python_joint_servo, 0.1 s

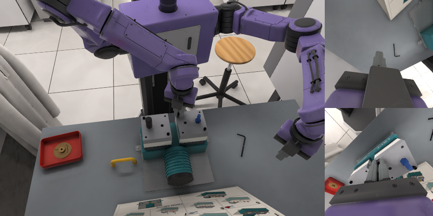R joints 154 18 47 121 -18 -68 118, 366 -60 168, 0 1 -100, 60 80 0, 8. L joints 107 28 79 66 -37 -114 13, 612 176 181, 0 0 -100, -88 -48 0, 0. Torso joints 653. Base. Camera 770 -243 807, -56 17 -81, 30 95 -1
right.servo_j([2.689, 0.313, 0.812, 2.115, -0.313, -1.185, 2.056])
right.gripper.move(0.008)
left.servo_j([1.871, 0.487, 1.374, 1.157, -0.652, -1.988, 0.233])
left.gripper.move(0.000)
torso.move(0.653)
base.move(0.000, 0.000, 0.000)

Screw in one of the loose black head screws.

right.servo_j([2.788, 0.212, 0.726, 2.117, -0.185, -1.101, 2.377])
right.gripper.move(0.000)
left.servo_j([1.871, 0.486, 1.375, 1.155, -0.652, -1.988, 0.232])
